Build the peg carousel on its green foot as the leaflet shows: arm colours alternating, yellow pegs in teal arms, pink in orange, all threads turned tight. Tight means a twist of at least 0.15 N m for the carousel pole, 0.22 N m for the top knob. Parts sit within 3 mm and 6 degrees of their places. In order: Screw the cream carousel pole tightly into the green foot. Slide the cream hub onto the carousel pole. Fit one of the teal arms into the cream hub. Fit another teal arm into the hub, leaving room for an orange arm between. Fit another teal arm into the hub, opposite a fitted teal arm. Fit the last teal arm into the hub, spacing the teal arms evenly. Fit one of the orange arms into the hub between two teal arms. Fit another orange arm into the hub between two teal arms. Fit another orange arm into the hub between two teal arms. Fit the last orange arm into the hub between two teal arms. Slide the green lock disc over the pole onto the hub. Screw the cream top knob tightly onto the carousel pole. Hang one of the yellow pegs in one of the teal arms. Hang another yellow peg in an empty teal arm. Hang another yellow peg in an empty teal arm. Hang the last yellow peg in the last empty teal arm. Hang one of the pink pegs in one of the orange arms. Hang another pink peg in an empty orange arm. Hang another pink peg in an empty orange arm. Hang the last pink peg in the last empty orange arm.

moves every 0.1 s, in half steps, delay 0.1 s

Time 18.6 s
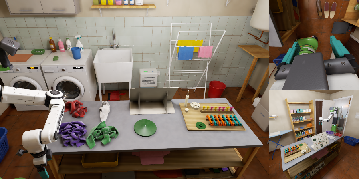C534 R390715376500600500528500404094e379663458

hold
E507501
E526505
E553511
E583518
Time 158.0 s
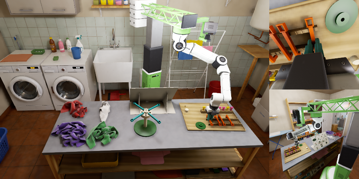C534 R663762522500600500400500500009e682658588

hold
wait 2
R500478500
R500458500
R501448502
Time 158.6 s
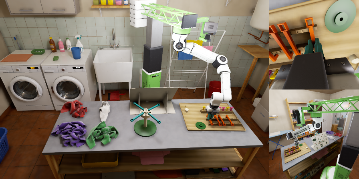C534 R663759521500600500400500500009e682657589

R496448501500502500500
R477450499500506500500
R452454501502514499500e503466484
R422454500502536499500e498462469
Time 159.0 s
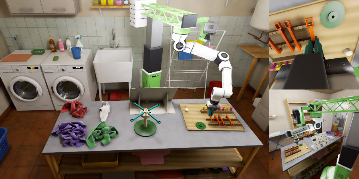C534 R660748522500600500400500503009e685651590

R399452501500560500500e493462458
R385452501500580500500e485466448
R382454500500590500500e478466438
R380456499501592502500e468468428
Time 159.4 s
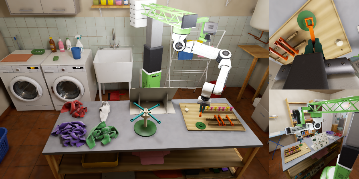C534 R638738522500600499413501549009e683643582

R379456501503592501500
R379454501500592500500
R380454499500592500500e447474420
R380454501500592500500e438468417
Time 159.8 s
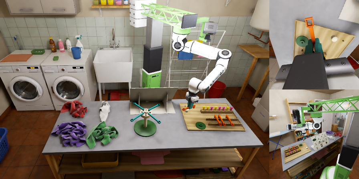C534 R612728522500600500465500594009e676636566

R379456501500592500500e430476420
R378458499500592500500e425480423
R378460499501592502500e415480426
R378464499500594500500e408482429
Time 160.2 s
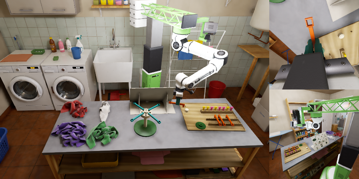C534 R586719522500600500533500594009e661631548

R376466500500594500500e401490433
R374470501500592500500e395496441
R374476501501592502500e392498446
R374484501501590502500e387502456
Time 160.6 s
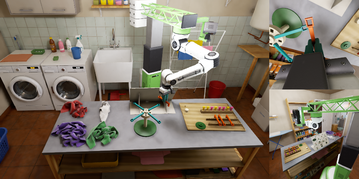C534 R559712522500600500586500551009e639628534

R374488501500584500500e383504464
R387494501498564501500e393506474
R406500501499540503500e411510485
R437512499501518502500
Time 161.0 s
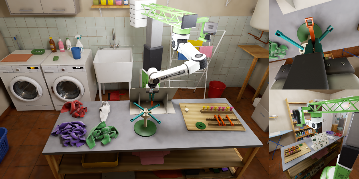C534 R536710522501600500600499502009e614628526

R464522499500506500500
R485530500
R496532501
R501522502
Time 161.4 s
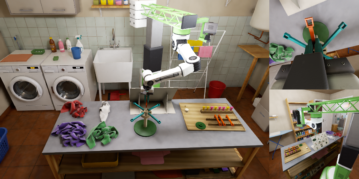C534 R526715522500600500600500493009e605632525

hold
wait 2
R500502500
R501506497
R501508497
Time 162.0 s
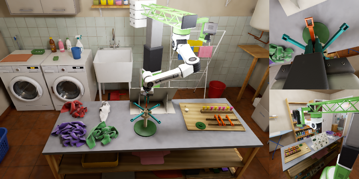C534 R526718522500600500600500493009e605634525

R500508500
R501508502
R500510500
R500510500
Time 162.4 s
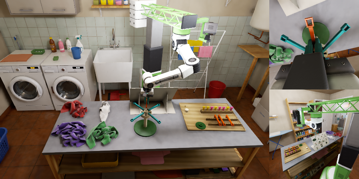C534 R526720522500600500600500493009e605636525

R498508501
R500508500
R500510500
R500510500
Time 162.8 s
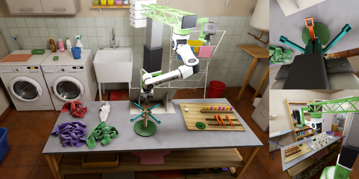C534 R526722522500600500600500493009e604637525

R500508500
R500508500
R500510500e498500501
R500508500
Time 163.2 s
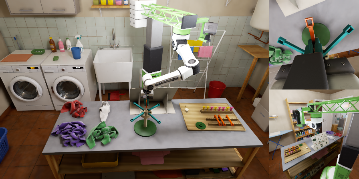C534 R526724522500600500600500493009e604639526

hold
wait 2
R500500500500500500515
hold
hold
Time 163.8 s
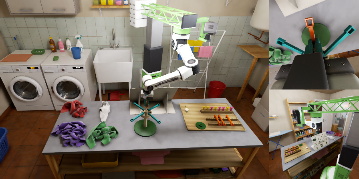C534 R526725522500600500600500493009e604638526

hold
hold
hold
hold
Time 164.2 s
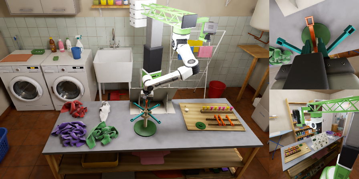C534 R526725522500600500600500493024e604638526

hold
R501488502
R501470502
R508462499
R523466501500498500500
